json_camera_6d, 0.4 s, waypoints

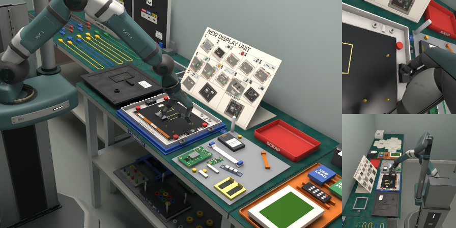R 19 21 1531, -30 81 50, 95 24 20, 70, tips 15 -12 123, 16 101 125, 7 44 74. Base. Camera 900, 4 -85 -53
{"arm": {"position": [0.019, 0.021, 1.531], "rotation": [-0.044, -0.533, 0.845, 0.952, 0.236, 0.197], "gripper": 0.070, "thumb": [0.015, -0.012, 0.123], "index": [0.016, 0.101, 0.125], "middle": [0.007, 0.044, 0.074]}, "base": [0.000, 0.000, 0.000]}

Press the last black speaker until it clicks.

{"arm": {"position": [0.028, 0.035, 1.525], "rotation": [-0.017, -0.532, 0.847, 0.952, 0.249, 0.176], "gripper": 0.070, "thumb": [0.015, -0.013, 0.123], "index": [0.016, 0.105, 0.124], "middle": [0.006, 0.044, 0.073]}, "base": [0.000, 0.000, 0.000]}
